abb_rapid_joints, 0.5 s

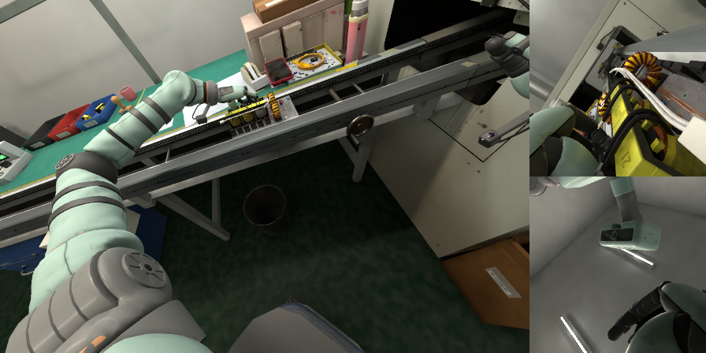R joints 86 37 -45 68 -135 -98 -139, 606 -7 959, 11 88 47, -84 -17 52, 9, tips 13 24 104, 13 55 105, 6 36 62. L joints 27 91 1 87 143 -53 -44, 624 444 784, 34 -14 -93, -66 66 -34, 2, tips 15 -27 91, 15 -52 92, 3 -31 53. Torso joints 44. Camera 289 55 1101, 35 51 -79, 55 -79 -27
T_ROB_R: MoveAbsJ [85.8,37.3,-45.3,67.6,-134.5,-97.8,-138.8], vmax, fine, tool0;
T_ROB_R: g_MoveTo 8.8;
T_ROB_R: Set_thumb [12.6,24.4,104.2];
T_ROB_R: Set_index [13.0,55.1,105.3];
T_ROB_R: Set_middle [5.7,36.4,61.7];
T_ROB_L: MoveAbsJ [27.3,91.0,1.4,86.6,142.7,-53.4,-44.0], vmax, fine, tool0;
T_ROB_L: g_MoveTo 1.8;
T_ROB_L: Set_thumb [14.8,-27.3,90.7];
T_ROB_L: Set_index [14.8,-52.1,91.7];
T_ROB_L: Set_middle [2.9,-31.2,52.9];
Set_torso [43.9];

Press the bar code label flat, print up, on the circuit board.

T_ROB_R: MoveAbsJ [85.9,37.2,-45.3,67.4,-134.5,-97.8,-138.8], vmax, fine, tool0;
T_ROB_R: g_MoveTo 9.3;
T_ROB_R: Set_thumb [12.7,25.0,104.2];
T_ROB_R: Set_index [12.6,55.6,104.5];
T_ROB_R: Set_middle [5.6,36.4,61.9];
T_ROB_L: MoveAbsJ [28.0,90.5,0.7,86.2,142.5,-53.7,-44.1], vmax, fine, tool0;
T_ROB_L: g_MoveTo 2.5;
T_ROB_L: Set_thumb [15.0,-26.9,90.9];
T_ROB_L: Set_index [14.3,-52.1,91.6];
T_ROB_L: Set_middle [2.9,-31.2,52.8];
